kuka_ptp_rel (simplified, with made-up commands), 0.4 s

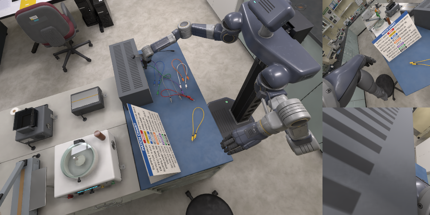R joints 37 80 -87 48 54 -85 109, 644 -396 895, 16 19 -97, -3 -98 -20, 3, tips 19 34 106, 18 58 108, 6 46 62, -10 44 55, -22 42 50. L joints 81 98 -30 86 90 -113 9, 377 432 1260, 0 0 -100, -100 0 0, 96, tips 15 12 123, 21 -106 124, 4 -106 125, -13 -107 122, -28 -104 102. Torso joints 566. Base. Camera 643 580 1994, -2 -47 -88, -96 27 -12

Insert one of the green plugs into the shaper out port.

R: PTP_REL {A1 -0.18, A2 -0.01, A3 -0.01, A4 -0.33, A5 0.03, A6 0.09, A7 -0.11}
R: GRIP(14.1)
R: SET_thumb({thumb_x -0.6, thumb_y -7.3, thumb_z 1.5})
R: SET_index({index_x -1.1, index_y 7.3, index_z 0.2})
R: SET_middle({middle_x 0.0, middle_y -1.0, middle_z 6.1})
R: SET_ring({ring_x 0.1, ring_y -2.2, ring_z 6.4})
R: SET_little({little_x 0.5, little_y -1.7, little_z 4.7})
L: PTP_REL {A1 -0.12, A2 0.01, A3 -0.13, A4 -0.09, A5 -0.09, A6 0.07, A7 -0.03}
SET_base({forward -0.3, left 0.0, turn_left -0.05})
